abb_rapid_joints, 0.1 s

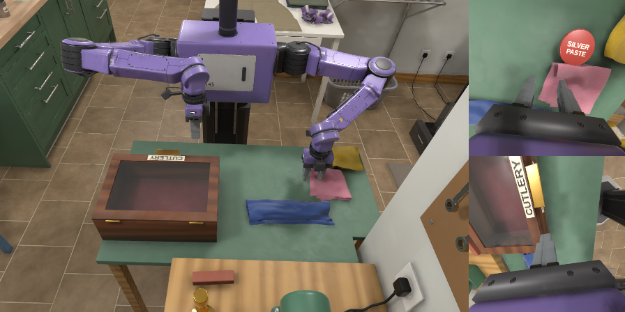R joints 117 44 83 133 -46 -103 29, 357 -93 192, 17 0 -98, -98 -1 -17, 0. L joints 94 81 74 127 -69 -97 77, 390 316 36, 0 3 -100, -1 100 3, 43. Torso joints 755. Base. Camera 1131 8 931, -68 2 -73, -1 100 4
T_ROB_R: MoveAbsJ [117.5,43.7,82.6,132.9,-45.5,-102.8,29.2], vmax, fine, tool0;
T_ROB_R: g_MoveTo 0.0;
T_ROB_L: MoveAbsJ [93.9,81.1,73.7,127.3,-68.9,-97.1,76.9], vmax, fine, tool0;
T_ROB_L: g_MoveTo 43.5;
Set_torso [754.9];
Set_base [0.0,0.0,0.0];

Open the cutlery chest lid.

T_ROB_L: MoveAbsJ [96.3,83.4,75.0,127.4,-64.3,-99.9,75.4], vmax, fine, tool0;
T_ROB_L: g_MoveTo 46.0;
